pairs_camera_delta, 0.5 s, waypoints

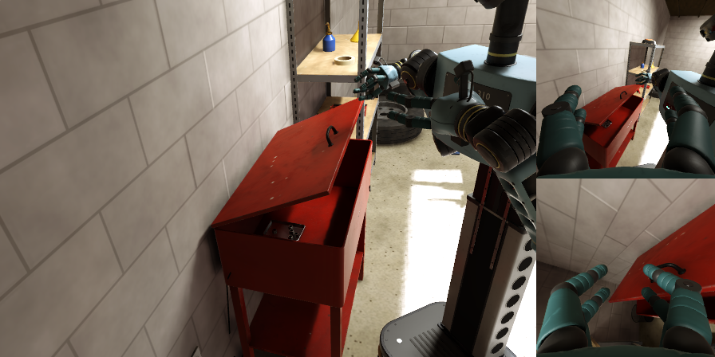R 320 -312 1394, -90 43 -6, 14 42 90, 46, tips 19 -31 131, 19 31 131, -19 31 131, -19 -31 131. L 296 -150 749, -17 -45 88, 97 -25 6, 112, tips 19 66 131, 19 -66 131, -19 -66 131, -19 66 131. Camera 1707, -9 -85 -52

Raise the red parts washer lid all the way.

R: position x=+42 y=+57 z=+126 rotation rx=-19.1 ry=+30.0 rz=-6.7 grip=+1 thumb thumb_x=+0 thumb_y=+0 thumb_z=+0 index index_x=+0 index_y=+0 index_z=+0 middle middle_x=+0 middle_y=+0 middle_z=+0 ring ring_x=+0 ring_y=+0 ring_z=+0 | L: position x=+0 y=+0 z=+0
